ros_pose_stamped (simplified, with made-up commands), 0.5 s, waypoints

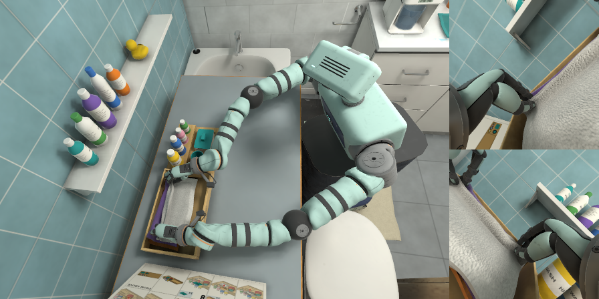R 819 62 863, 59 -4 -81, 81 -5 59, 4, tips 15 32 103, 18 49 105, 4 48 105. L 886 241 864, 56 -17 -81, -77 24 -59, 3, tips 13 -25 104, 18 -40 105, 5 -40 106. Base. Camera 599 461 1693, -1 -50 -86, -97 21 -11
right_pose: {position: {x: 0.8185, y: 0.0615, z: 0.8627}, orientation: {x: 0.692, y: 0.652, z: 0.212, w: 0.226}}
right_gripper: {position: 0.0040}
right_thumb: {thumb_x: 0.0149, thumb_y: 0.0316, thumb_z: 0.1028}
right_index: {index_x: 0.0176, index_y: 0.0485, index_z: 0.1050}
right_middle: {middle_x: 0.0039, middle_y: 0.0479, middle_z: 0.1048}
left_pose: {position: {x: 0.8862, y: 0.2406, z: 0.8645}, orientation: {x: -0.564, y: 0.766, z: -0.247, w: 0.186}}
left_gripper: {position: 0.0026}
left_thumb: {thumb_x: 0.0128, thumb_y: -0.0248, thumb_z: 0.1042}
left_index: {index_x: 0.0180, index_y: -0.0399, index_z: 0.1048}
left_middle: {middle_x: 0.0046, middle_y: -0.0402, middle_z: 0.1062}
base: {forward: 0.0000, left: 0.0000, turn_left: 0.000}

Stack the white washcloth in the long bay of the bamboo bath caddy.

right_pose: {position: {x: 0.8228, y: 0.0606, z: 0.8638}, orientation: {x: 0.693, y: 0.652, z: 0.212, w: 0.222}}
right_gripper: {position: 0.0000}
right_thumb: {thumb_x: 0.0136, thumb_y: 0.0398, thumb_z: 0.0998}
right_index: {index_x: 0.0172, index_y: 0.0402, index_z: 0.1015}
right_middle: {middle_x: 0.0035, middle_y: 0.0452, middle_z: 0.1028}
left_pose: {position: {x: 0.8977, y: 0.2372, z: 0.8705}, orientation: {x: -0.563, y: 0.768, z: -0.248, w: 0.182}}
left_gripper: {position: 0.0000}
left_thumb: {thumb_x: 0.0143, thumb_y: -0.0408, thumb_z: 0.0994}
left_index: {index_x: 0.0161, index_y: -0.0296, index_z: 0.1001}
left_middle: {middle_x: 0.0040, middle_y: -0.0338, middle_z: 0.1020}
base: {forward: 0.0001, left: 0.0001, turn_left: 0.000}
